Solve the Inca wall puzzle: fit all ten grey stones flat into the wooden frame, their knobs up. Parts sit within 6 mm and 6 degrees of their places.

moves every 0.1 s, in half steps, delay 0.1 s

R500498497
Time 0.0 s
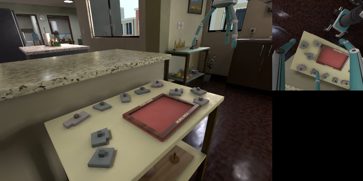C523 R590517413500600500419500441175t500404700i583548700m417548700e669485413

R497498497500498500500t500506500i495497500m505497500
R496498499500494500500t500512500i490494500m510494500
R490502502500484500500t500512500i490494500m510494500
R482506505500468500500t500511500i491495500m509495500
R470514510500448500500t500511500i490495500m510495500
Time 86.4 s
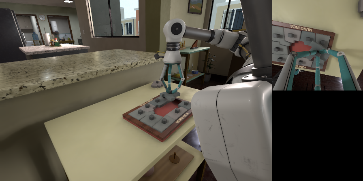C523 R542572414500600500591500542013t500490699i512507699m487508699e628517422

R517516474500454500500
R511522483499472499500
R504522490i482491493
R501516496
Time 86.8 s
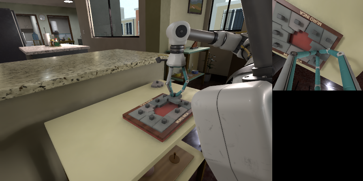C523 R545576409500600499573500569013t500490699i512507699m487508699e631519421

R500508497
hold
R500498497501500501500
hold
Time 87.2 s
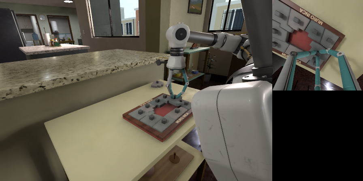C523 R546578409501600499572500569013t500490699i511507699m487508699e632520421

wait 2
R499498496
R499500496
R499504496500502500500
R499508496
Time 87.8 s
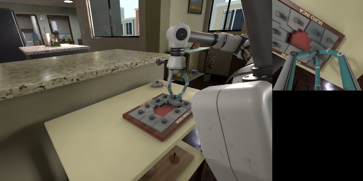C523 R545578409500600500572500569013t500490699i511507699m487508699e632521421

R500514497
R500516497
R500514497
R500512497t500510496i481492492m519491492
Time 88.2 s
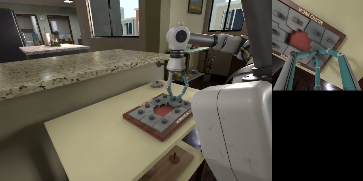C523 R545580409500600499573500569013t500490699i511507699m487508699e632522421

R501508499
R501506499
R501504499
R501502499
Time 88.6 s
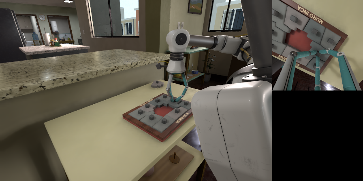C523 R546583409500600500573500569013t500490698i511507699m487508699e633523421

hold
R499500499
R499498499
hold
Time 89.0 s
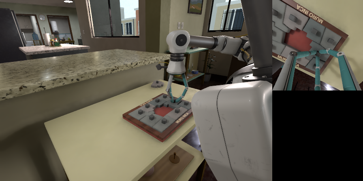C523 R546583409500600500573500569013t500490698i511507699m487508699e633523421

hold
Rt500507498i486494495m514493495
R500494497t500502499i495498498m505498498
R500482497t500499500i501500500m499500500
R500472500500502500500t500499500i501501500m499501500e504486496
R499460507500510500500t500499500i501501500m499501500e500486497
R497458520501522499500t500498500i501501500m499501500e501486499
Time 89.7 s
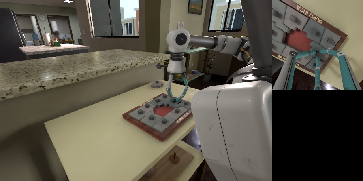C523 R546582409500600500573500569017t500488699i513508699m485508699e633522421

R494466541501542499500t500493500i505503500m496503500e496494501
R492476562501562499500t500487500i510505500m490505500e499498501
R490484579500578500500t500483500i514508500m486508500e496498501
R491492592500590500500t500484500i513507500m487507500e496498501
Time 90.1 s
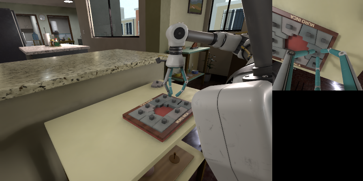C523 R545576415500600500584500554029t500480699i518511699m481511699e632520421

R490496599500596500500t500490501m493504500
R489498601503598500500i504502500
R487498602503600500500
R487498602503600500500
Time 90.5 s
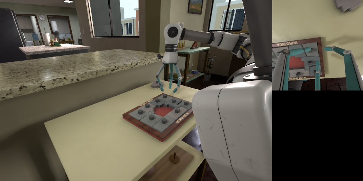C523 R544576431500600499600500505059t500464700i531518699m469518699e630519422

R489496601501600499500e472494512
R489496601501600499500e469492512
R489496601501598499500e466490512
R487496602503598500500
